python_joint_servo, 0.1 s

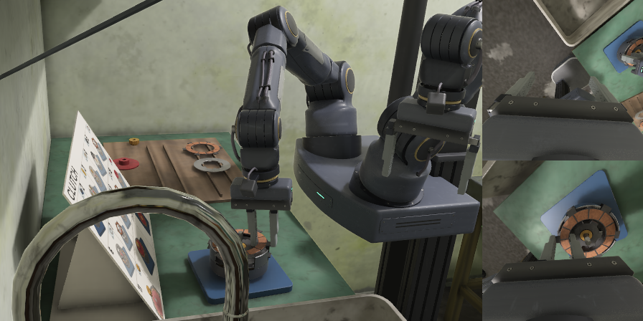R joints -43 75 16 61 -24 64 1, 384 253 89, -10 5 -99, 89 -45 -12, 27. L joints 9 -28 -23 119 -28 77 18, 178 422 280, 0 0 -100, 71 -70 0, 110. Torso joints 533. Base. Camera 708 1115 611, -28 -89 -37, -96 28 6
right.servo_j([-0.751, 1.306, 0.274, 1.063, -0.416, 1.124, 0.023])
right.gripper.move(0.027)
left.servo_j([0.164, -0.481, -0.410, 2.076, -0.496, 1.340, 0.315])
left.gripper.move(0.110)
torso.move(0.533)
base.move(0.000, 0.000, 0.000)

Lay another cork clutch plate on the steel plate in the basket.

right.servo_j([-0.751, 1.313, 0.271, 1.065, -0.418, 1.114, 0.024])
right.gripper.move(0.000)
